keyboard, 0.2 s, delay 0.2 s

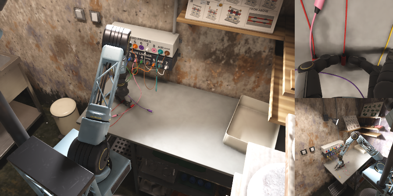R -199 1236 1163, -2 100 3, -78 -3 63, 23, tips 0 -24 157, 30 125 157, 0 22 160, -30 123 159. Base. Camera 1239, -1 72 70, 100 2 0

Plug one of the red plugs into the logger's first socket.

> x9 thumb 0 3 0 middle 0 -3 0
